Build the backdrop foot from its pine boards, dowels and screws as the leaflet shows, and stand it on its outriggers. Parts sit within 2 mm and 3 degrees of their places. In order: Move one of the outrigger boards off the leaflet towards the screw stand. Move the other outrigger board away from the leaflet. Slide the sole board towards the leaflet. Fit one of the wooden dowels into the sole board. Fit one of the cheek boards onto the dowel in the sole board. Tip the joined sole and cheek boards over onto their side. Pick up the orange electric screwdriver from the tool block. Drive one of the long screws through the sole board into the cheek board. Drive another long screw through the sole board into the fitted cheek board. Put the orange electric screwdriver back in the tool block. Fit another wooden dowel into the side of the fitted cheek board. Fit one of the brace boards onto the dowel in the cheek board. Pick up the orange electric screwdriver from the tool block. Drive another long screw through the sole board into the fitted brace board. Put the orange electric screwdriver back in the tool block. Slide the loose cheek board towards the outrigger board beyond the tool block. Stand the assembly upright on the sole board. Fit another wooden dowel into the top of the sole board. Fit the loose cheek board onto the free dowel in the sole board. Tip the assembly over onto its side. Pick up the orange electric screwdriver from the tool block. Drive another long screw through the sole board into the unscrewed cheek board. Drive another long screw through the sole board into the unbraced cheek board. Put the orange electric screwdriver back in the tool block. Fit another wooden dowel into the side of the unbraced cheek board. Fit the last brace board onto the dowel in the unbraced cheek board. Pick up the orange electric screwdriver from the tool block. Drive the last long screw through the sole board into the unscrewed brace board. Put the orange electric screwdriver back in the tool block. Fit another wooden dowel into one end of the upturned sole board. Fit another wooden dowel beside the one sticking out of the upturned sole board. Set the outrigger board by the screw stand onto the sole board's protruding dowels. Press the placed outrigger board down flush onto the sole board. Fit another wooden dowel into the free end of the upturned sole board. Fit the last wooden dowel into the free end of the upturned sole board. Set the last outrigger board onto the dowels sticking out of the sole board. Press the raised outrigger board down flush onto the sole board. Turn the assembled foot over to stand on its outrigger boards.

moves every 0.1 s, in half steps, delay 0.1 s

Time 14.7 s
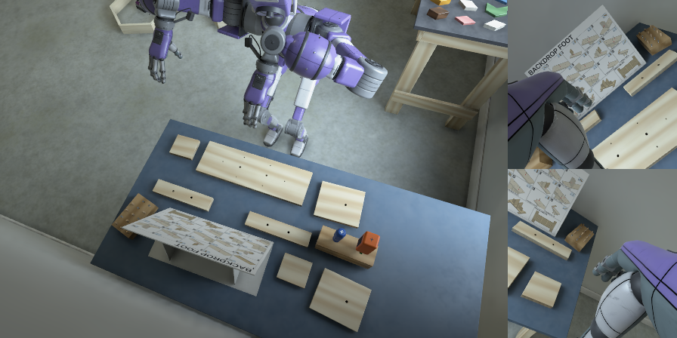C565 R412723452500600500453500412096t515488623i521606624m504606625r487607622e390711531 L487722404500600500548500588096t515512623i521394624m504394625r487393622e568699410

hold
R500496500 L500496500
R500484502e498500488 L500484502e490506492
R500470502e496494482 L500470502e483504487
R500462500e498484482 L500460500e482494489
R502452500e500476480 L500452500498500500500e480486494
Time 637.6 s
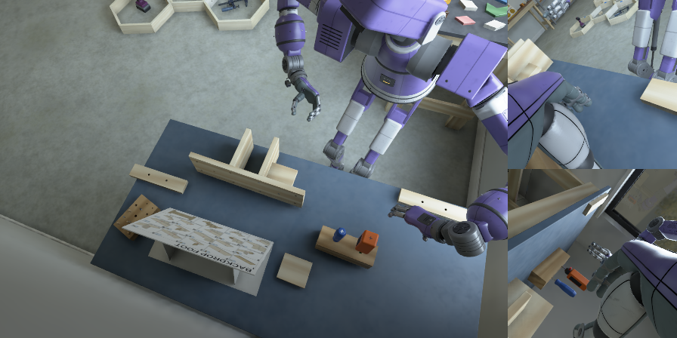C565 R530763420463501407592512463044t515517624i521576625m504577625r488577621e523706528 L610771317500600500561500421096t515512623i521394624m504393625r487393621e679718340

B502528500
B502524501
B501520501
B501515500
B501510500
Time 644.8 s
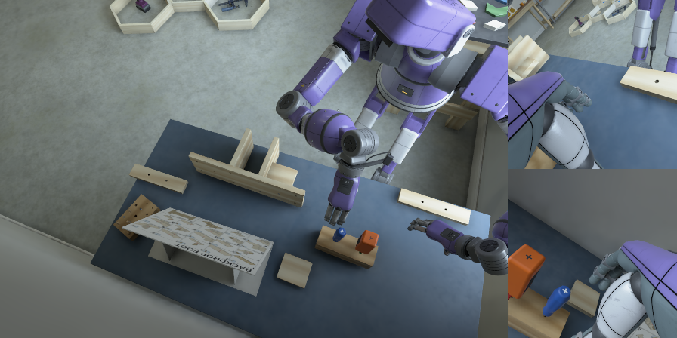C565 R551735319500600497460497408069t515505624i521589625m504589625r488589621e521718397 L621771308500600500561500421096t515512623i521394624m504393625r487393621e689718331

R567506433e556476445
R562506437498502499500e560482451
R548504452e545480464
R531502469498502499500e527476478
R514500485e509482491
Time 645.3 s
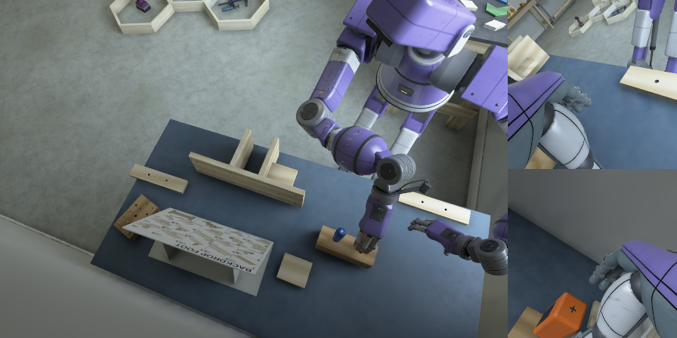C565 R566736304500600496458497409069t515505624i521589625m504589625r488589621e533713386 L621771308500600500561500421096t515512623i521394624m504393625r487393621e689718331

hold
R498502499
hold
hold
R500506500
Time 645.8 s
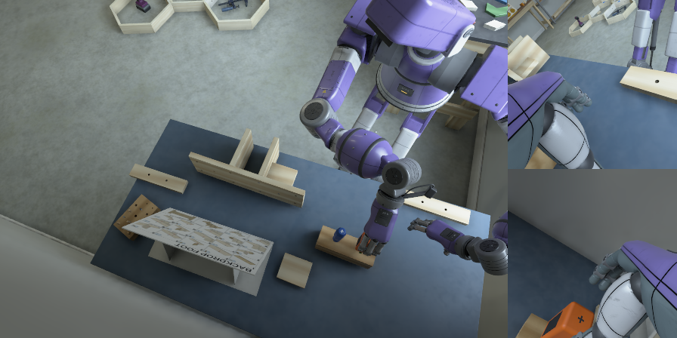C565 R568736302501600496458496409069t515505624i521589625m504589625r488589621e534711384 L621771308500600500561500421096t515512623i521394624m504393625r487393621e689718331

R500516500e494498504
R501532503e488498505
R501544503e492510507
R502552501e496522509
R500552500
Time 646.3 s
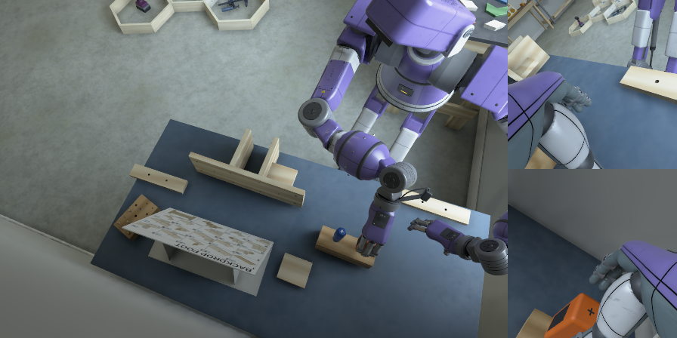C565 R568744302501600496458496409069t515505624i521589625m504589625r488589621e533712385 L621771308500600500561500421096t515512623i521394624m504393625r487393621e689718331

R500552500
R500548500
R500538500
R500524500
R500512500
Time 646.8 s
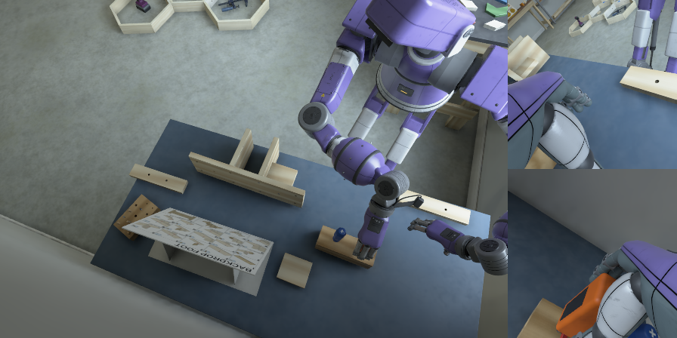C565 R568757302501600496458496409069t515505624i521589625m504589625r488589621e533719387 L621771308500600500561500421096t515512623i521394624m504393625r487393621e689718331

hold
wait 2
Rt500506500i500494500m500495500r500495500
hold
Rt500506500i500494500m500495500r500495500
Rt500505500i500494500m500495500r500495500
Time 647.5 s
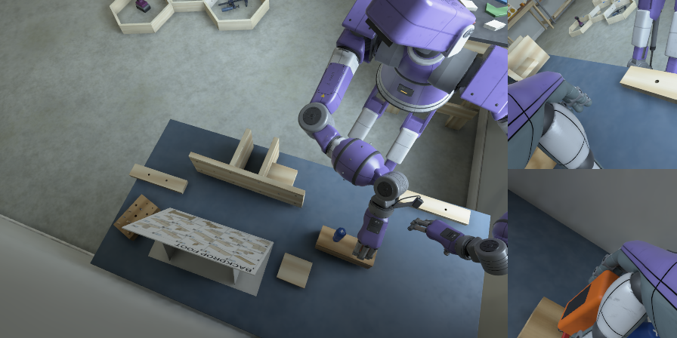C565 R568757302501600496458496409061t515509624i521584625m504586625r488586621e533719387 L621771308500600500561500421096t515512623i521394624m504393625r487393621e689718331

Ri500494500m500495500r500495500
Rt499504500i500495500m500495500r500495500
Rt499504500i500495500m500495500r500495500
Rt500504500i500496500m500495500r500495500
Rt500504500i500496500m500494500r499495500
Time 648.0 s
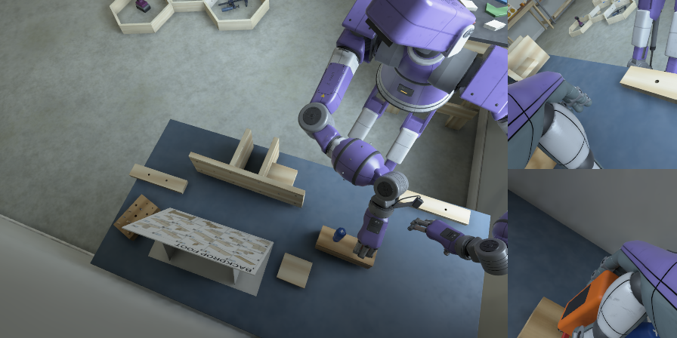C565 R568757302501600496458496409047t515515624i521576625m504578626r488578621e533719387 L621771308500600500561500421096t515512623i521394624m504393625r487393621e689718331

Rt500504500i500496500m500494500r499495500
Rt500504500i500499500m500494500r500495500
Rt500501500m500499500r500495500
Rt501519496i500490498m500495498r500496500
Rt504539486i499478494m501488495r500495499
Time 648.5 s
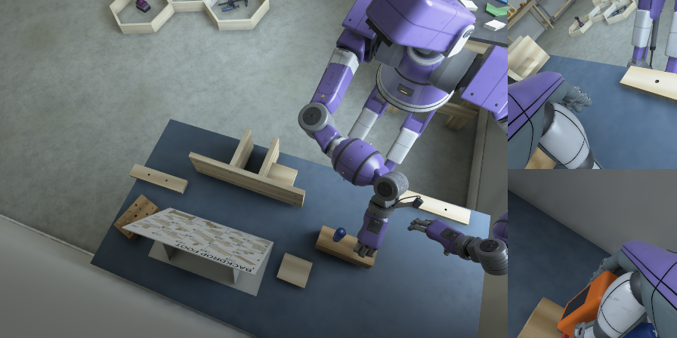C565 R568757302501600496458496409040t515518625i521573625m504573626r487571621e533719387 L621771308500600500561500421096t515512623i521394624m504393625r487393621e689718331

Rt507553474i499469489m501482493r501492498
Rr501492498
Rt505552473i499467487m501481493
hold
Rr501493498
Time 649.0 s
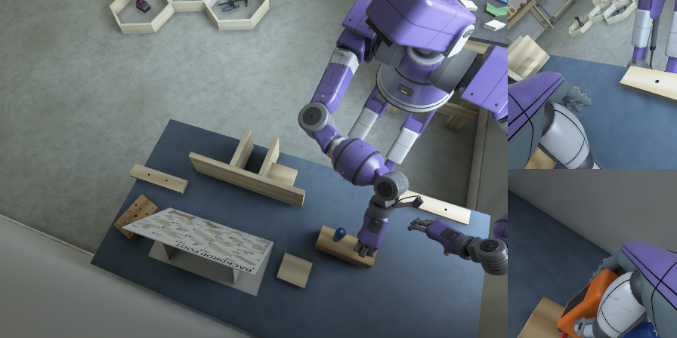C565 R568757302501600496458496409035t517522624i522572625m504572625r487569621e533719387 L621771308500600500561500421096t515512623i521394624m504393625r487393621e689718331

hold
hold
R500488500
R500474500
R499450502
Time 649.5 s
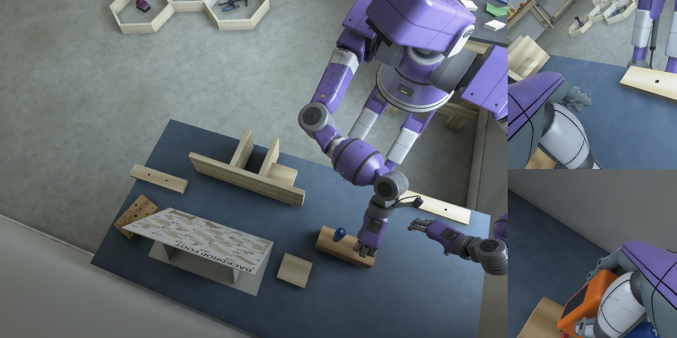C565 R568756302501600496458497410035t515521624i525571625m506573625r488568621e533718387 L621771308500600500561500421096t515512623i521394624m504393625r487393621e689718331

R500436504
R501424503e495458491
R501430503e495458493
R499446502t508552472m499480493
R499466502
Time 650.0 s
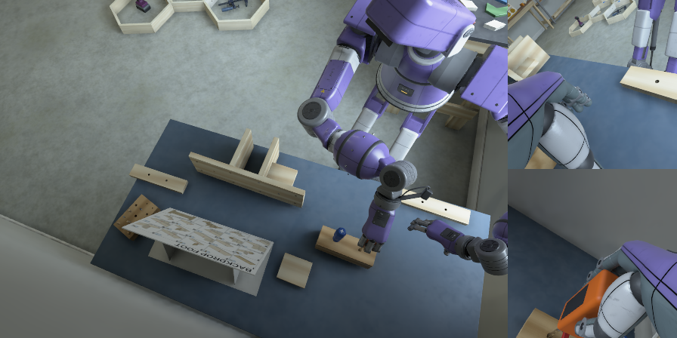C565 R568739303501600496458496409035t515521624i525571625m506573625r488567621e532709385 L621771308500600500561500421096t515512623i521394624m504393625r487393621e689718331

R499484502
R500494500
hold
R500498500
Rr500503500
Rr500506500
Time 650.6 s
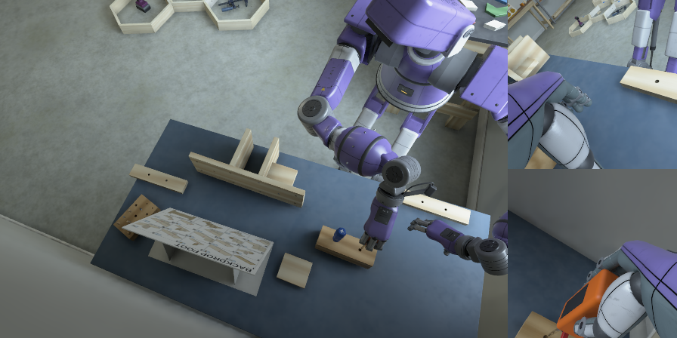C565 R568736303501600496458496409035t516522624i525571625m506572625r488567621e532708385 L621771308500600500561500421096t515512623i521394624m504393625r487393621e689718331

Rr500507500
Rr501506499
Ri495467487r501500500
Rr500496500
hold
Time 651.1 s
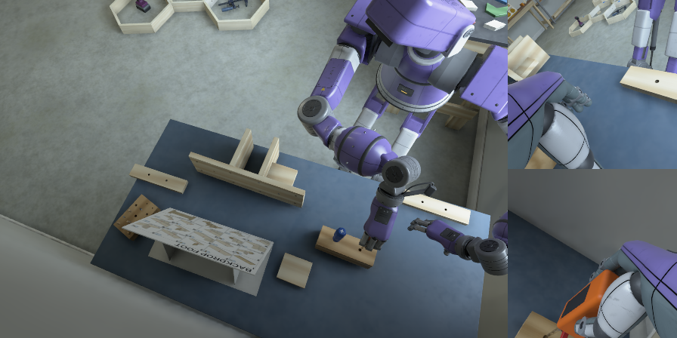C565 R568736303501600496458496409034t519522624i514572625m503571625r488572621e532708385 L621771308500600500561500421096t515512623i521394624m504393625r487393621e689718331

hold
hold
hold
L496490498500492500500
L492476494500480500500
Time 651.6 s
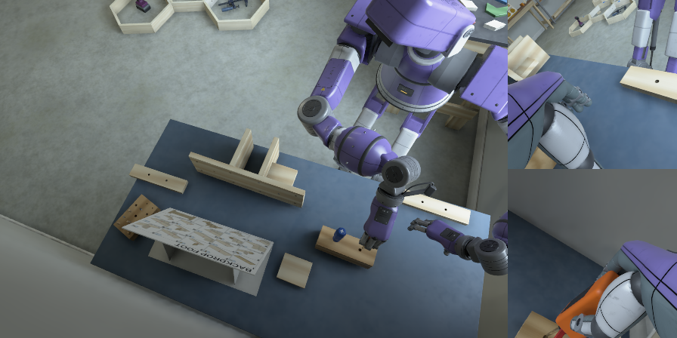C565 R568736303501600496458496409033t522523624i514572625m503570625r488570621e532708385 L620771308500600500563500422096t515512623i521394624m504393625r487393621e690718331

L486458488500466500500
L478446485500454500500
L475440483500448500500
L474434480499444502500
L476434481499444502500
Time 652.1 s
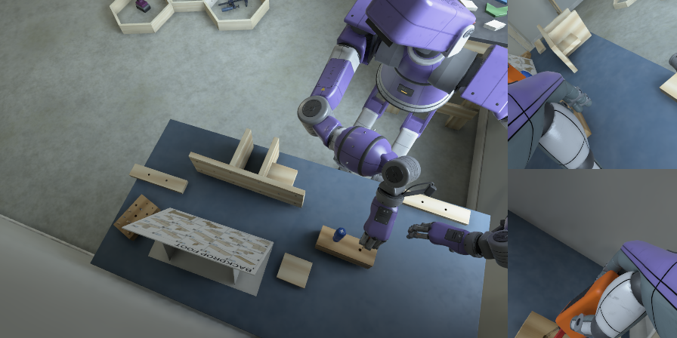C565 R568736303501600496458496409033t522523624i515573625m503570625r488570621e532708385 L615758304501600500587499451096t515512623i521394624m504393625r487393621e693713332

L476434481500444500500
L476434481502444501500
L476436481502444501500
L475436483500444500500
L475436483499446502500
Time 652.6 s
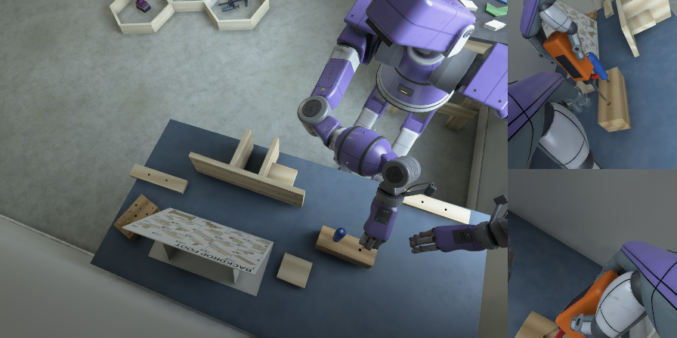C565 R568736303501600496458496409033t522523624i515573625m503570625r488570621e532708385 L608738298501600500600499508096t515512623i521394624m504393625r487393621e695706332

L475436483499446502500
L477440484500448500500e474490480
L482456487500462500500
L488472492500476500500
L495486497500488500500
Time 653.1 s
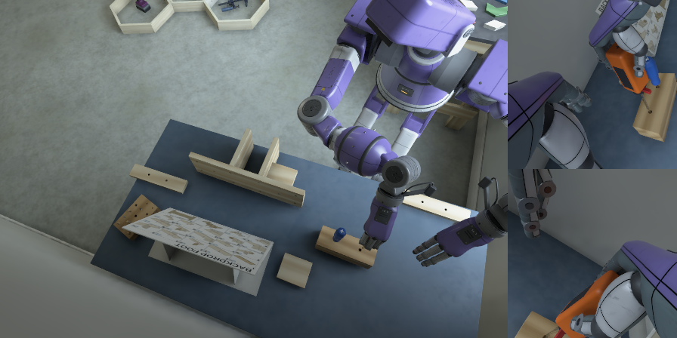C565 R568736303501600496458496409033t522523624i515573625m503570625r488570621e532708385 L602724294500600500589500546096t515512623i521394624m504393625r487393621e689705327

L500496500500496500500
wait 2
L500500500
hold
R500496509
R500492522
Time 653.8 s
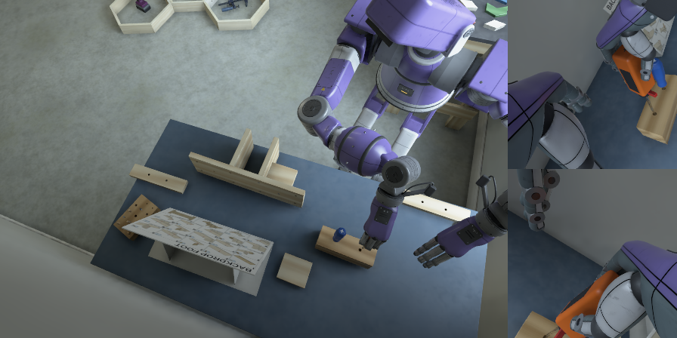C565 R568736303501600496458496409033t522523624i515573625m503570625r488570621e532708385 L602724294500600500588500548096t515512623i521394624m504393625r487393621e689705327

R500486545
R498480571
R499476587500500500500e450488533
R499472593e445458535
R492470592e445452540
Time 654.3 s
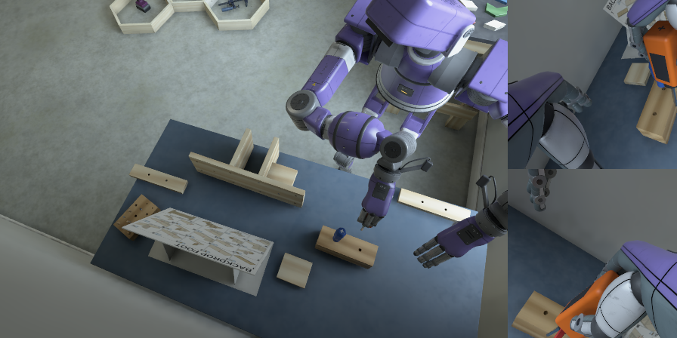C565 R568731323501600495458495409033t522523624i515573625m503570625r488570621e521706393 L602724294500600500588500548096t515512623i521394624m504393625r487393621e689705327

R481470589e450462542
R463466580e445456553
R443462566e445458562
R430458559e444470573
R427456558
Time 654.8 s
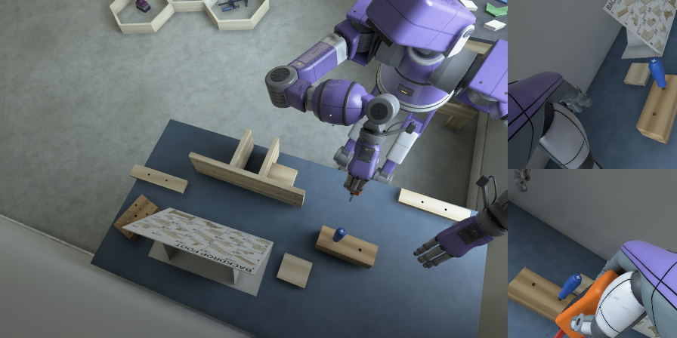C565 R558723341501600495458496410033t522523624i515573625m503570625r488570621e509697404 L602724294500600500588500548096t515512623i521394624m504393625r487393621e689705327

R426458555
R423458551
R421460539
R419462520
R415468500
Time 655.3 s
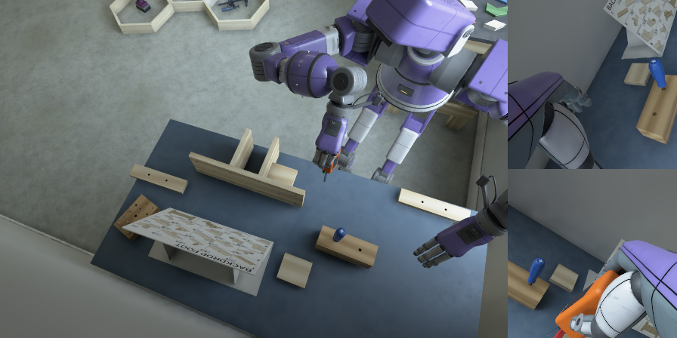C565 R537712354501600495458496409033t522523624i515573625m503570625r488570621e497694426 L602723294500600500588500548096t515512623i521394624m504393625r487393621e689705327

R412472483e490490538
R410474475
R410474474
R428480478
R448484483
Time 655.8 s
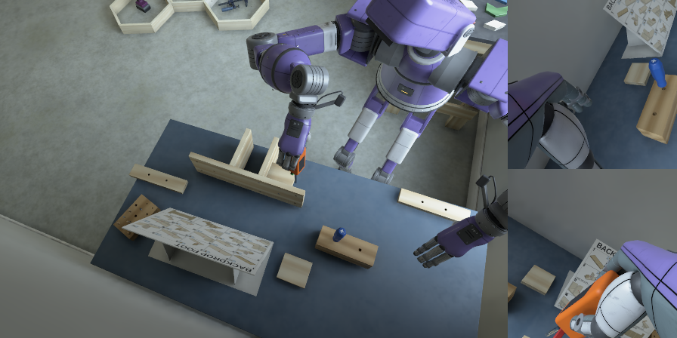C565 R511705349501600496458497409033t522523624i515573625m503570625r488570621e495692435 L602724294500600500588500548096t515512623i521394624m504393625r487393621e689704327

R473490491
R490494497
hold
hold
hold
B500499500
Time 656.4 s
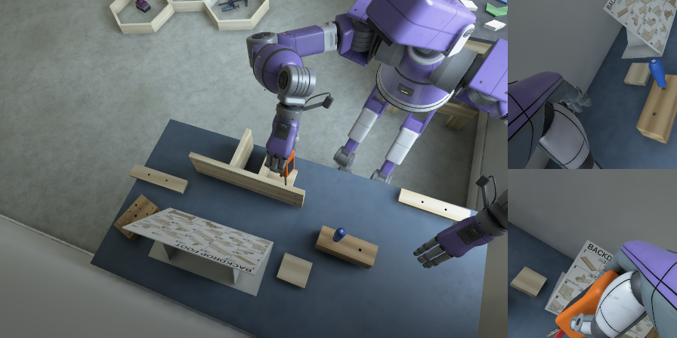C565 R507703348501600495458496409033t522523624i515573625m503570625r488570621e495692435 L602724294500600500588500548096t515512623i521394624m504393625r487393621e689704327

B501496500
B503493500
B505490500
B507486500
B508482499
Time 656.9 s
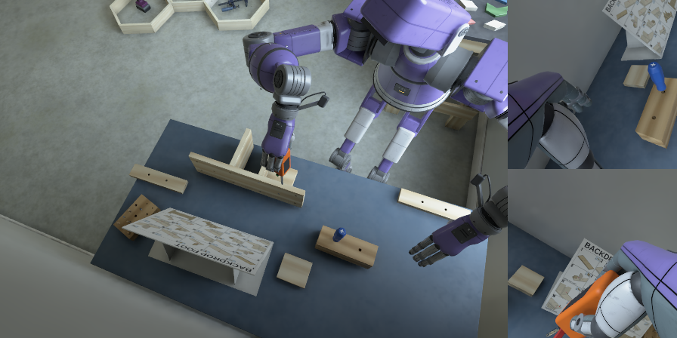C565 R503703349501600495458496409033t522523624i515573625m503570625r488570621e490692436 L598724295500600500588500548096t515512623i521394624m504393625r487393621e684704328

B509479499
B510476500
B511474500
B512472499
B514469499
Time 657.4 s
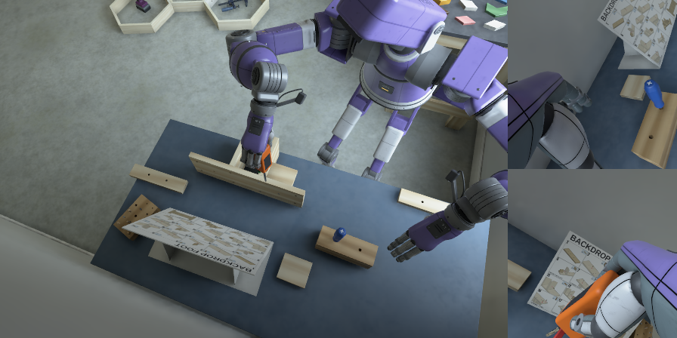C565 R488703353501600495457496410033t522523624i515573625m503570625r488570621e476692440 L583724299500600500588500547096t515512623i521394624m504393625r487393621e669704332

B515467499
B516465499
B516464499
B516462500
B516463500
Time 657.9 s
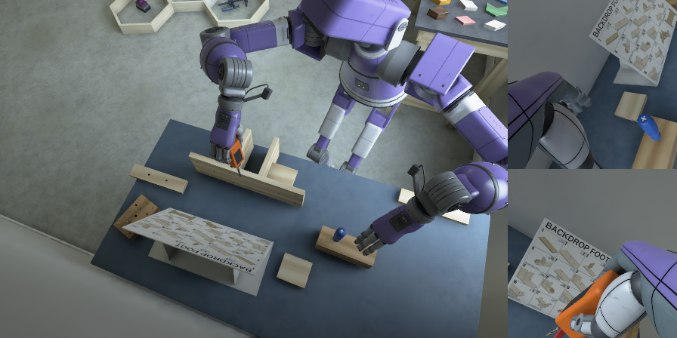C565 R467703358501600495457496410033t522523624i515573625m503570625r488570621e455692445 L562724304500600500588500547096t515512623i521394624m504393625r487393621e648704336

R502498501 B517462499
B517462499
B517462499
B516463499
B515464499
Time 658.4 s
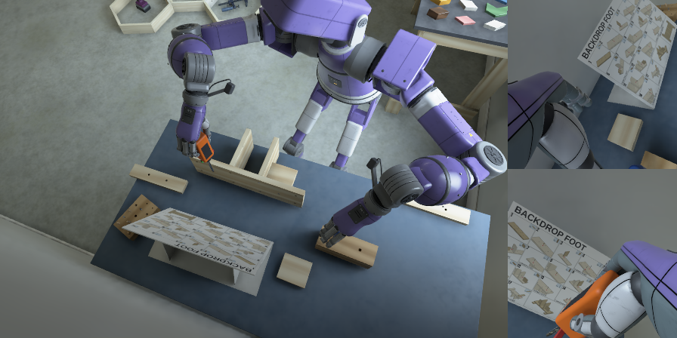C565 R447704363501600495457496410033t522523624i515573625m503570625r488570621e437692449 L541724309500600500588500547096t515512623i521394624m504393625r487393621e630704340

B515465500
B514468500
B514469499
B513471499
B512473499
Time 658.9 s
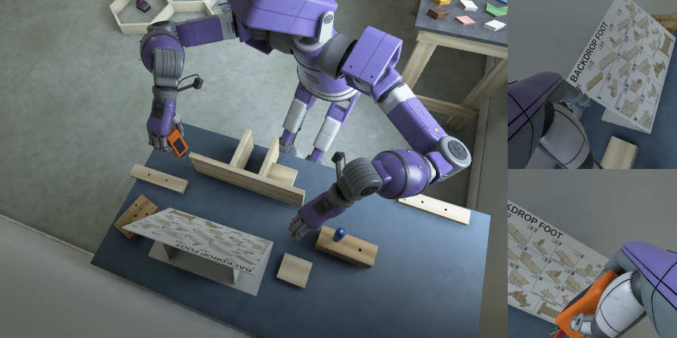C565 R427704368501600495457496410033t522523624i515573625m503570625r488570621e417692455 L521724313500600500588500547096t515512623i521394624m504393625r487393621e610704345

B510476500
B509480500
B508483500
B506486499
B505489499
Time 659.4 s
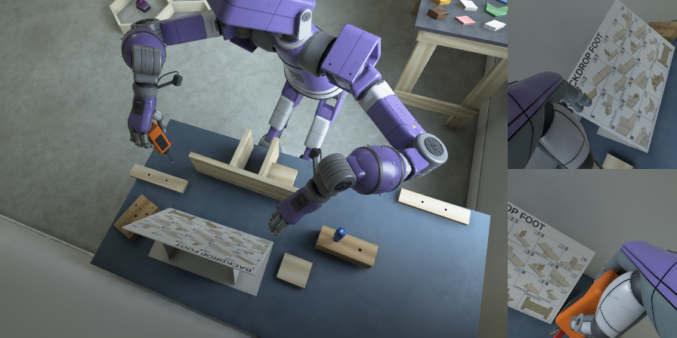C565 R414704371501600495457496410033t522523624i515573625m503570625r488570621e402692458 L508724316500600500589500546096t515512623i521394624m504393625r487393621e595704348

B503493500
B501497500
hold
hold
hold
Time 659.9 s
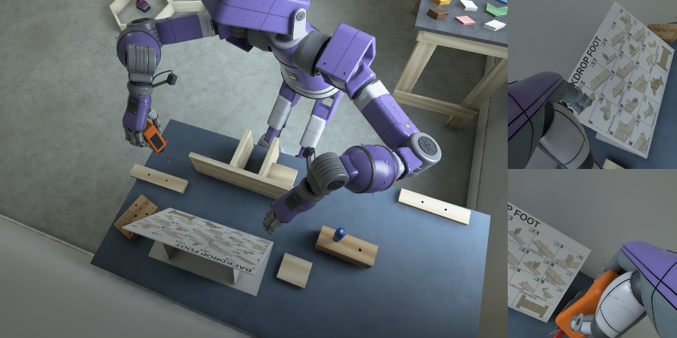C565 R412703372501600495456496410033t522523624i515573625m503570625r488570621e400692459 L506724317500600500589500546096t515512623i521394624m504393625r487393621e593704349

hold
R490506493500498500500
R480516486500496500500
R464530474502494501500
R448542464501492503500
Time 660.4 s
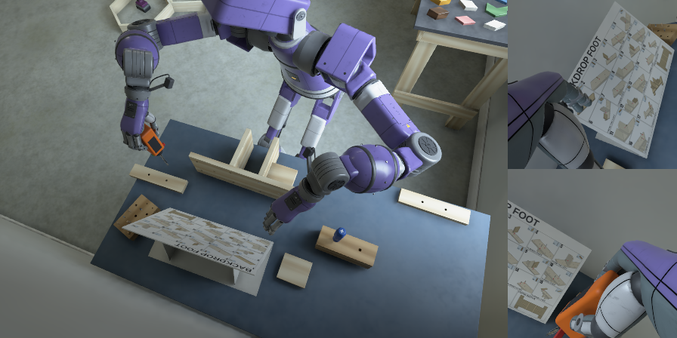C565 R407707369501600496459497409033t522523624i515573625m503570625r488570621e401694458 L506724317500600500589500546096t515512623i521394624m504393625r487393621e593704349

R440550458501490503500
R437552456502488501500
R437550456502488501500
R436552454501490503500
R436552454501490503500
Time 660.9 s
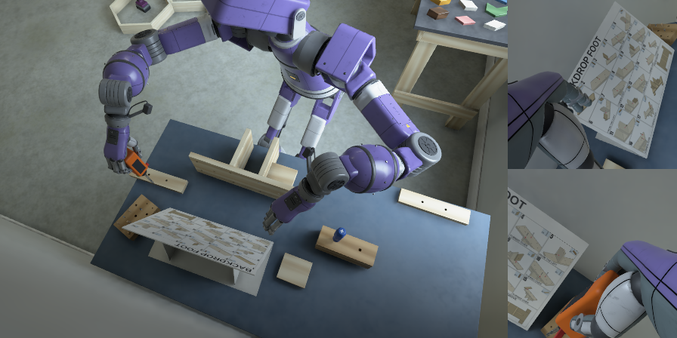C565 R392720358500600498468498405033t522523624i515573625m503570625r488570621e402699453 L506724317500600500589500546096t515512623i521394624m504393625r487393621e593704349

R437552455501488503500
R440552458499490502500
R446552461499490502500
R461550470
R477546483498496504500
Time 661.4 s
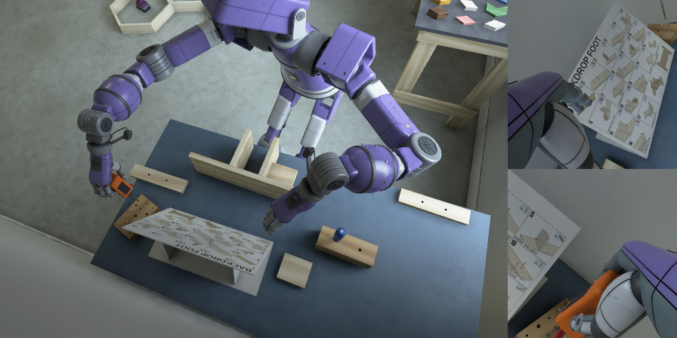C565 R375737346500600499477499403033t522523624i515573625m503570625r488570621e409703437 L506724317500600500589500546096t515512623i521394624m504393625r487393621e593704349

R488540492
R497532496
R501520498
R500510500
hold
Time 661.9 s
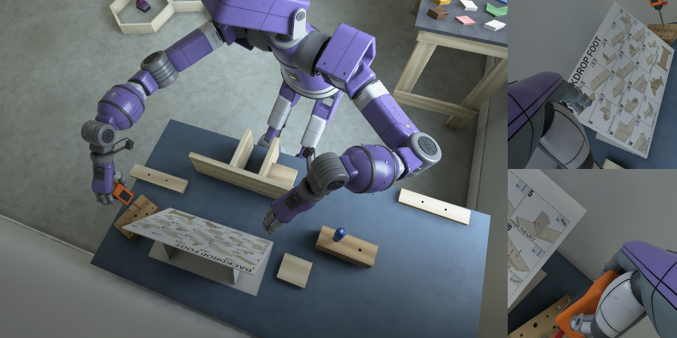C565 R373745345498600498479498402033t522523624i515573625m503570625r488570621e410706435 L506724317500600500589500546096t515512623i521394624m504393625r487393621e593704349

hold
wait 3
R502496501
hold
hold
hold
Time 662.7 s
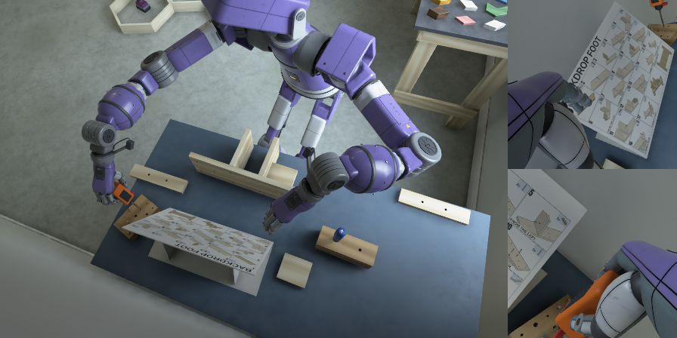C565 R373745345498600498478498402033t522523624i515573625m503570625r488570621e410706436 L506724317500600500589500546096t515512623i521394624m504393625r487393621e593704349

R502500501
R502504501e496494503
R502508501
R502508501500500500500
R502512501
R500510500
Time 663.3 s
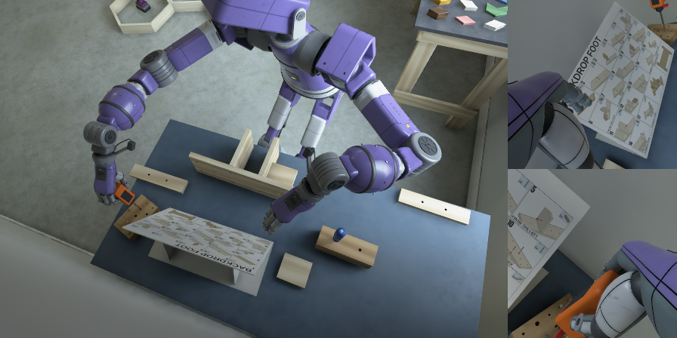C565 R374748346498600499479498402033t522523624i515573625m503570625r488570621e410706436 L506724317500600500589500546096t515512623i521394624m504393625r487393621e593704349

R500512500
R500514500
R499510502
R499502502
R499486502
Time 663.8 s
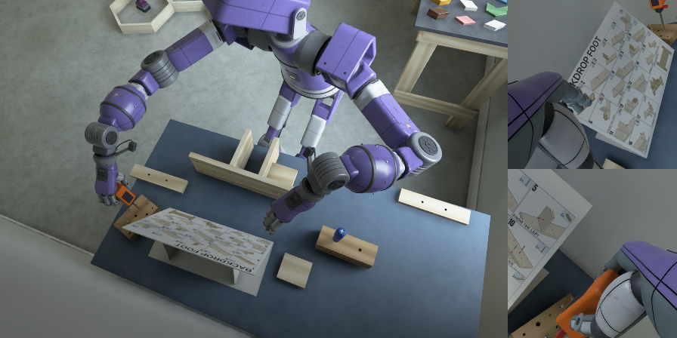C565 R374748345498600498479498402033t523523624i515573625m503570625r488570621e410707436 L506724317500600500589500546096t515512623i521394624m504393625r487393621e593704349

R500470500
R500456500
R500456500
R500456500
R500456500
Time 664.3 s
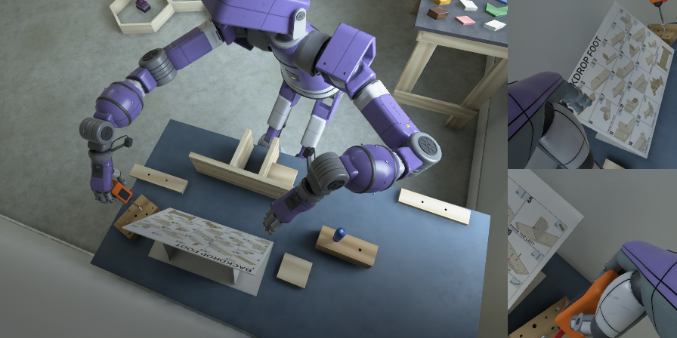C565 R374741346498600499478498402033t523523624i515573625m503570625r488570621e410703436 L506724317500600500589500546096t515512623i521394624m504393625r487393621e593704349

R502464501
R502478501
R500488500
hold
hold
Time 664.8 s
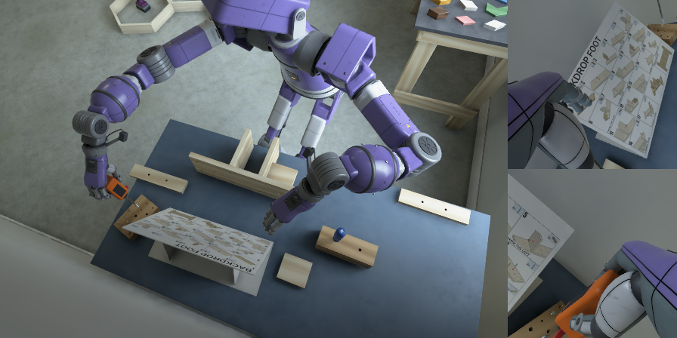C565 R374733346498600499479498402033t523523624i515573625m503570625r488570621e410700435 L506724317500600500589500546096t515512623i521394624m504393625r487393621e593704349

hold
R500484500
R500468500
R502448501
R502434501
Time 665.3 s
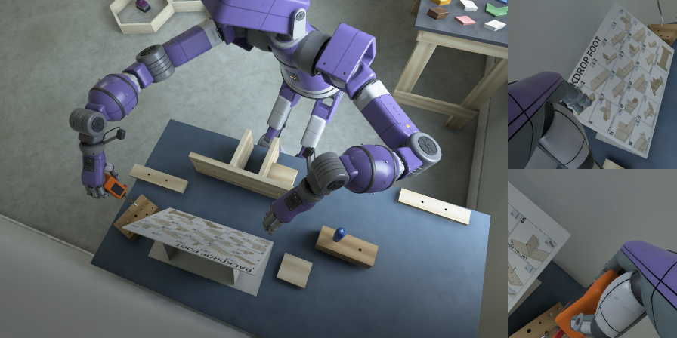C565 R374729345498600499479499402033t523523624i515573625m503570625r488570621e410698435 L506724317500600500589500546096t515512623i521394624m504393625r487393621e593704349

R500442500
R500462500
R500480500
hold
hold
